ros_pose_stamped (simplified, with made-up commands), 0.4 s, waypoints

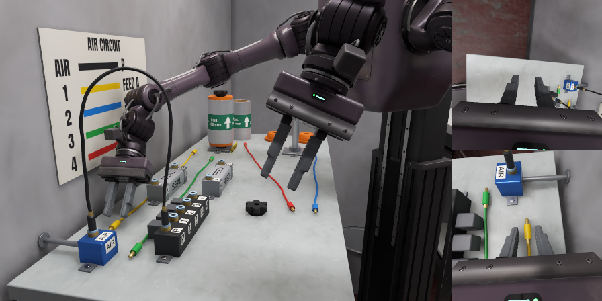R 651 -84 36, 35 54 -77, 84 -55 -1, 27. L 467 281 208, 45 -1 -89, 76 -53 39, 27. Base. Camera 700 656 356, -37 -89 -26, -92 38 -1
right_pose: {position: {x: 0.6506, y: -0.0836, z: 0.0358}, orientation: {x: -0.827, y: -0.445, z: -0.300, w: 0.165}}
right_gripper: {position: 0.0274}
left_pose: {position: {x: 0.4668, y: 0.2811, z: 0.2077}, orientation: {x: 0.852, y: 0.471, z: 0.199, w: 0.116}}
left_gripper: {position: 0.0274}
base: {forward: 0.0000, left: 0.0000, turn_left: 0.000}

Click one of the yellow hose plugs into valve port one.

right_pose: {position: {x: 0.6542, y: -0.0798, z: 0.0155}, orientation: {x: -0.828, y: -0.445, z: -0.301, w: 0.164}}
left_pose: {position: {x: 0.4669, y: 0.2813, z: 0.2076}, orientation: {x: 0.852, y: 0.471, z: 0.199, w: 0.116}}
base: {forward: 0.0001, left: 0.0000, turn_left: 0.000}
